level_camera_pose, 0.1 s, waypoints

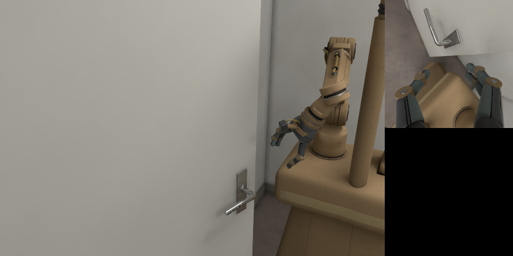R 228 582 964, -46 86 22, -34 -40 85, 63, tips 0 -41 123, 10 36 123, -10 36 123. Camera 1739, -2 46 89, 100 4 0
R557646491454586522466460585063t500500500i500500500m500500500

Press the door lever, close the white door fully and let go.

R549650484455588516446459573052t500504500i500492500m500492500
